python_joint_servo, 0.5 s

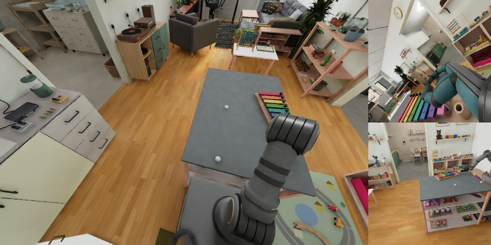R joints 5 39 -31 121 -1 -66 113, 554 -271 158, 99 13 2, 14 -99 -4, 2, tips 16 28 90, 16 47 92, 5 37 53. Torso joints 516. Base. Head 15 52. Camera 39 178 663, 58 16 -80, 26 -97 0
arm.servo_j([0.088, 0.673, -0.548, 2.112, -0.023, -1.150, 1.966])
arm.gripper.move(0.002)
arm.move_thumb(0.016, 0.028, 0.090)
arm.move_index(0.016, 0.047, 0.092)
arm.move_middle(0.005, 0.037, 0.053)
torso.move(0.516)
base.move(0.000, 0.000, 0.000)
head.move(0.263, 0.908)

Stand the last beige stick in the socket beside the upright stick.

arm.servo_j([0.120, 0.731, -0.536, 2.080, -0.007, -1.171, 1.978])
arm.gripper.move(0.000)
arm.move_thumb(0.017, 0.035, 0.086)
arm.move_index(0.017, 0.039, 0.088)
head.move(0.261, 0.908)
